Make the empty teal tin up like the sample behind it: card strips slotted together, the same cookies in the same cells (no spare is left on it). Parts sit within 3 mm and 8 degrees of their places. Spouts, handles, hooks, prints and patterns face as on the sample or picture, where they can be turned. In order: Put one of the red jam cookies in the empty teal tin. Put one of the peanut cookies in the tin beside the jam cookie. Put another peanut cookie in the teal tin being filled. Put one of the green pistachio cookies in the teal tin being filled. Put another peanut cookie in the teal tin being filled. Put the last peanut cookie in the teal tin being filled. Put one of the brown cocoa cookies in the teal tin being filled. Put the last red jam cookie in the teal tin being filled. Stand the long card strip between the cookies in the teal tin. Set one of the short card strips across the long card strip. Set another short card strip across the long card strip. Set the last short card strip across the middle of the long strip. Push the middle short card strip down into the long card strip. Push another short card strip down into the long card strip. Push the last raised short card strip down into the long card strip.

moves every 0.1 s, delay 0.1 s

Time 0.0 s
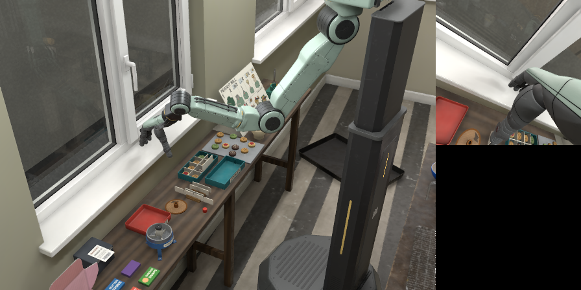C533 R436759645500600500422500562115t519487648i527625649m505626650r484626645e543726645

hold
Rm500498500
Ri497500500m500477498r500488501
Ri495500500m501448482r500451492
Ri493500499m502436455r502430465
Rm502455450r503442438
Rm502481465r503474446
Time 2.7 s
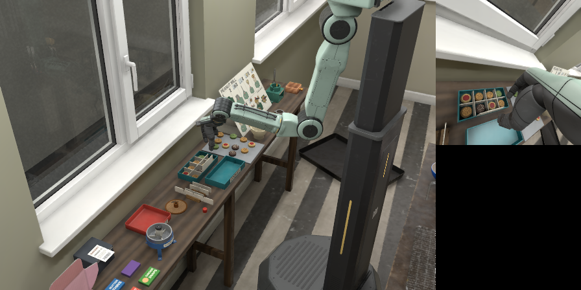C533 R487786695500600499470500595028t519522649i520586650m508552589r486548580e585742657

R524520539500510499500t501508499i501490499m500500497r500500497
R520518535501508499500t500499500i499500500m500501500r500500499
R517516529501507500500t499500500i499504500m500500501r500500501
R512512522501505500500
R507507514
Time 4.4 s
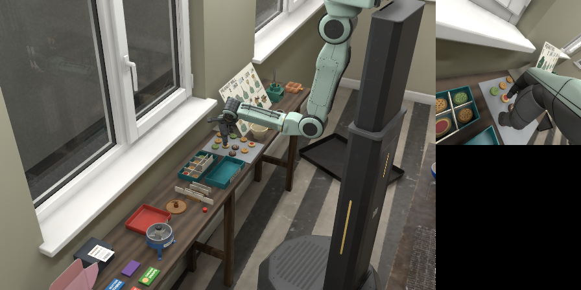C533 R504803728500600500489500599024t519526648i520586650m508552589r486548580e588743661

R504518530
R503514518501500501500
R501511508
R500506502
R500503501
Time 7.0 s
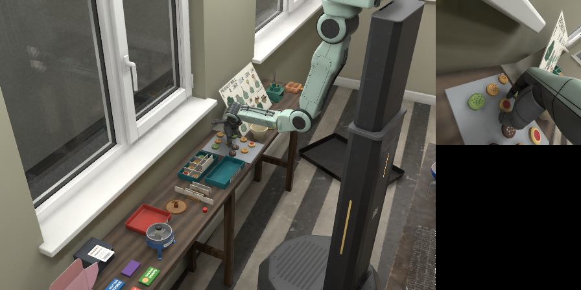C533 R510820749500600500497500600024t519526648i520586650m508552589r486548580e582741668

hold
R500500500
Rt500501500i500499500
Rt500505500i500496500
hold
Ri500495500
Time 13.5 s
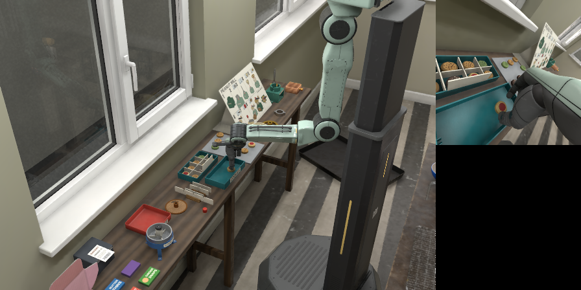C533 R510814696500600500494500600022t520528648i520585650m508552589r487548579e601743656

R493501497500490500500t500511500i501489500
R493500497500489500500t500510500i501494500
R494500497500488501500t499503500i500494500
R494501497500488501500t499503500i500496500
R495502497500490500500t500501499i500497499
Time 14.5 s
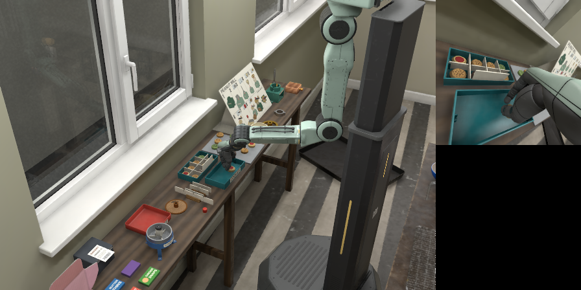C533 R505817694500600500463500593000t520543648i522568650m508552589r487548580e603743655

R501508501t500499500i500501500m500500501r500500501
R505504504t500496501i499505501
R509501506
R512500508
R513500509
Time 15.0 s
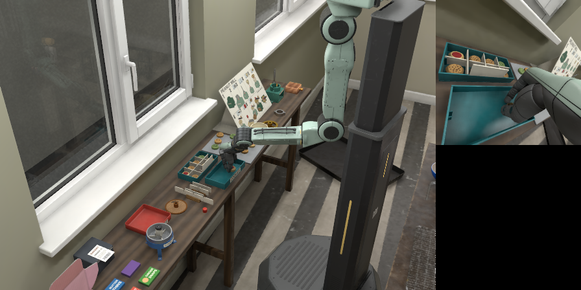C533 R507820695500600500463500593000t520542648i522570650m508552590r487548580e605743655

R511500508
R509500507t500501500
R506500505t500505499i500496499m500500498r500500498
R504500504t500507498i501494498m500499496r500500496
R503500502t500504499i500496499
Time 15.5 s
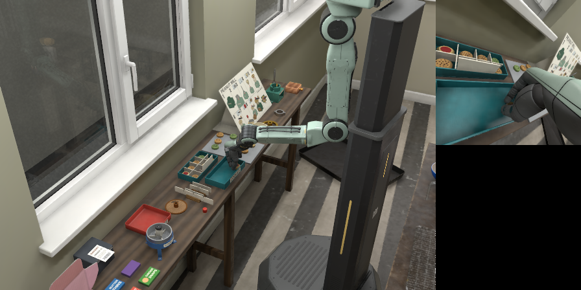C533 R512820699500600500463500593000t520545648i522568649m508552589r487548579e609743653

R502500501m500500496r500500496
R501500501t500495502i499505502m500500503r500500503
R501500501m500500503
hold
Rm500501502
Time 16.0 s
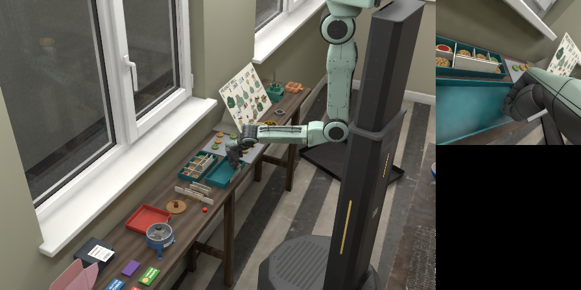C533 R513820700500600500463500593000t520543649i521569650m508552588r487548579e610743653

R497497498
R496495497
hold
hold
R500486502
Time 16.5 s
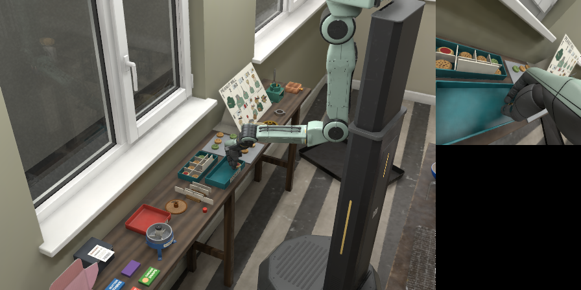C533 R512819699500600500463500593000t520542649i521570650m508553590r487548579e610743653

R498474507t500496500i500504500
R493478523499502502500t500493500i499507500
R489488539498503504500t500490500i499510500
R486494549498504505500t500489500i499511500
R486498552498504505500t500490500i499510500
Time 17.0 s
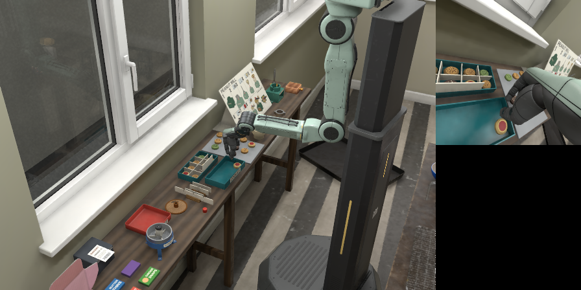C533 R509810711496600498466500594012t520534649i521578650m508553590r487548580e606743653

R486500552498505506500
R486500552499505507500
R486500551499505506500
R487501550499505505500
R488503543500504504500
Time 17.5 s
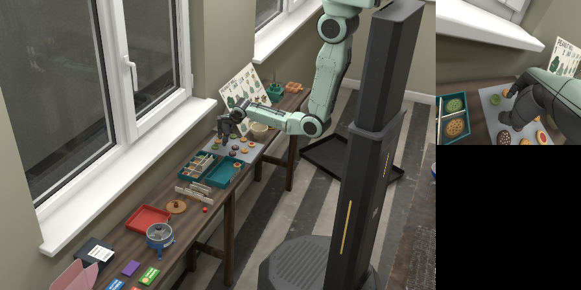C533 R501810740484599495474501597024t520526649i520586650m508553590r487548580e591743661

R491505534500503504500
R494507521
R497508509
R499506502
R500503501
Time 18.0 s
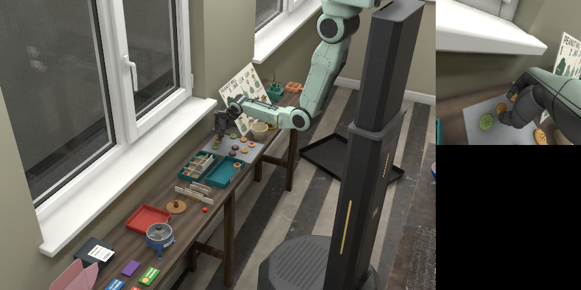C533 R497813753480598495477500597024t520526649i520586650m508553590r487548580e583741670

R500502500
R500501500
hold
hold
R500494500
R500488500
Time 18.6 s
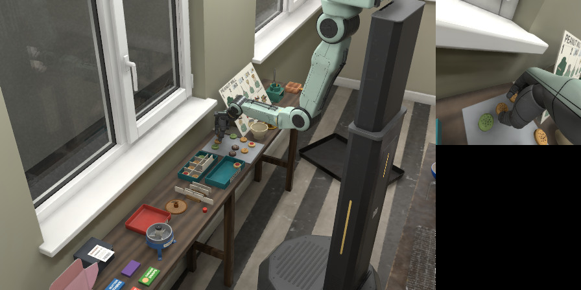C533 R498813753480598495477500597024t520526649i520586650m508553590r487548580e583741671

R500489500
R500493500
hold
R500498500
hold
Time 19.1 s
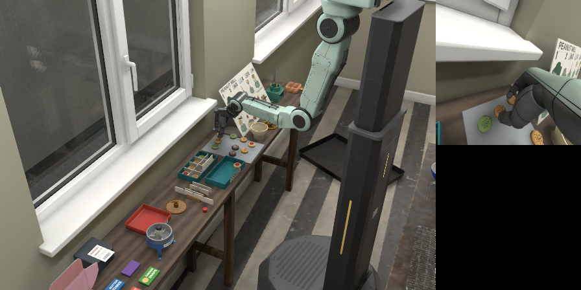C533 R498809753480598495477500597024t520526649i520586650m508553590r487548580e583741670

R500499500
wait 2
Rt505502500i500503500m500500501
Rt533517497i499528498m499501517r500499508
Rt557542483i504557488m496536554r498510540
Rt556563463i511567476m496599550r494559563
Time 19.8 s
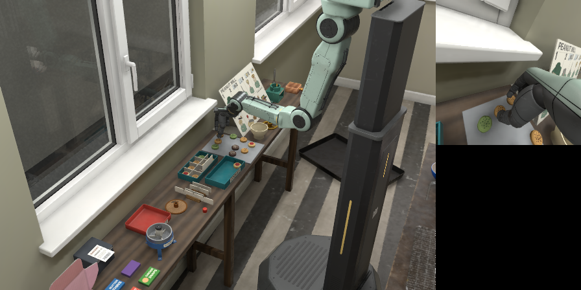C533 R498809753480598495477500597024t531530649i520595650m508552595r487548582e583741670

Rt524572449i511550473m499619514r491612535
Rt493558456i510525481m502586481r493611493
Rt482535473i505510491r497565471
Rt492511490i501499501m500507494
Rt497494506i493473521m499477514r501494505
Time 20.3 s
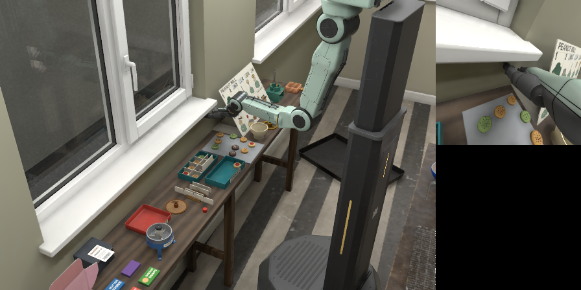C533 R498809753480598495477500597032t576620590i533667621m506676630r477668622e583741670

Rt494475515i489434533m499420519r503447526
Rt481459516i491407523m501386480r507394506
Rt466449504i497425507m503409449r508395458
Rt467456494m502460450r506437440
Rt477472492m501492477
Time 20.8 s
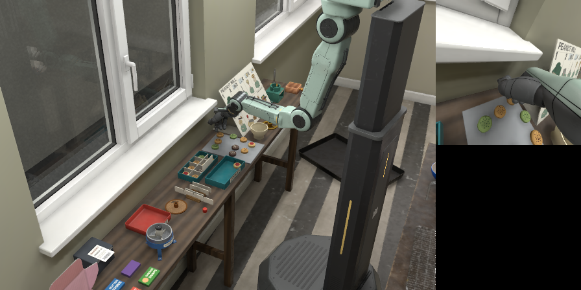C533 R498809753480598495477500597000t553583605i522575653m506561617r484565623e583741670

Rt487486497i500496499m501498492
Rt496497498m500500494r500500494
R502500494t497498498i501495499
R507500484501500499500i501496499
R512501473503501498500
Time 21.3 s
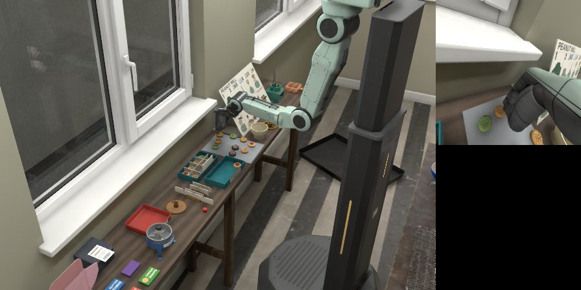C533 R498809752480598495477500597000t529554598i523561650m508553590r487548581e584741669

R515501464504501497500
R517501458504500496500
R518502456505501495500
R519502456505501495500
R518502456505501495500
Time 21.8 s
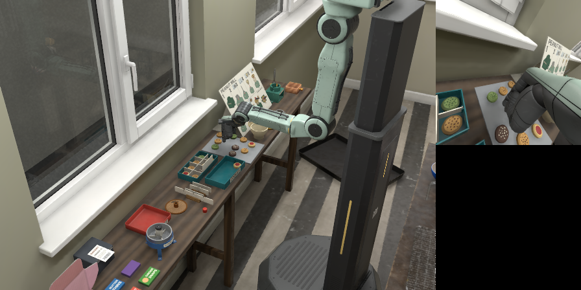C533 R506809733486599503479494597000t527553596i523558649m508553590r486548580e597743657

R518502456505501495500
R518503458504501495500
R515507465503500496500
R511513474502500497500
R507516483
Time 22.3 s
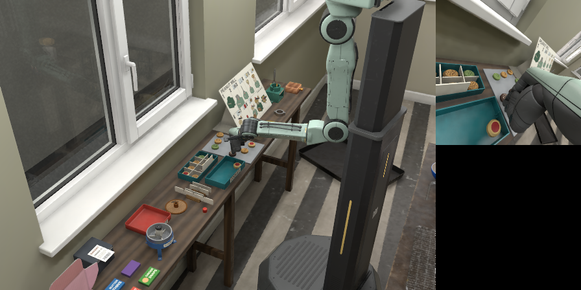C533 R516810710495599513479486597000t527553596i523558649m508553590r486548580e611743653

R503515492
R500511498499500499500
R499507500
R500505500
R500504500
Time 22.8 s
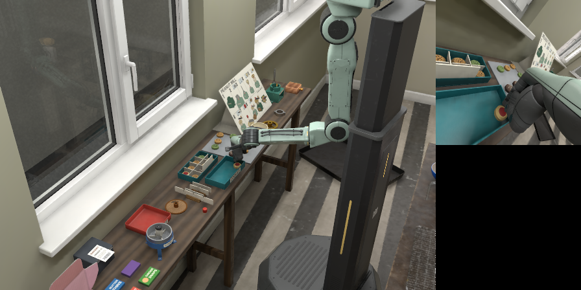C533 R517817706497599513479486597000t527553596i523557649m508553590r486548580e611742653

R500503499
R501501498i499501500
R501500497
R500498498
R500493500
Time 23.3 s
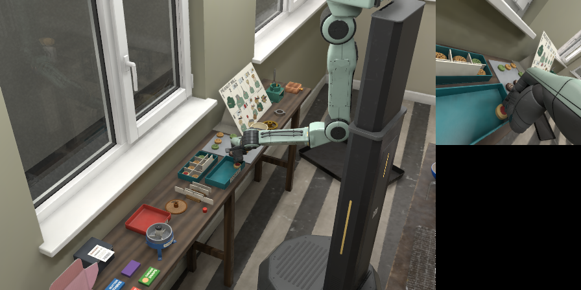C533 R517818705497599513479486597000t527553596i523557649m508553590r486548580e611742653

R500486500
R500484500
R500486500
R500490500
R500495500
